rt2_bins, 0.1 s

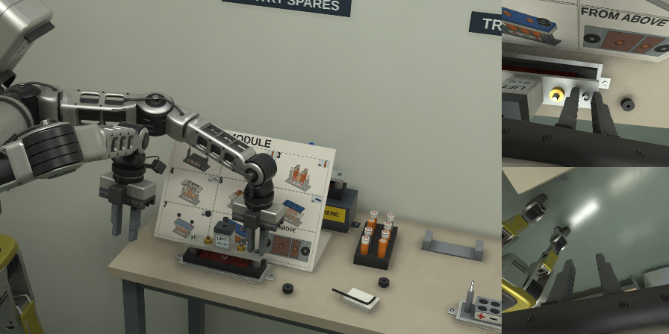R 348 27 196, -5 -17 -98, 95 -30 0, 32. L 602 211 75, 0 0 -100, 96 -27 0, 19. Base. Camera 842 -1295 1078, -15 88 -46, 98 18 3

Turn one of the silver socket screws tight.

0 128 128 128 128 128 128 182 128 128 128 128 128 171 212 128 128 128
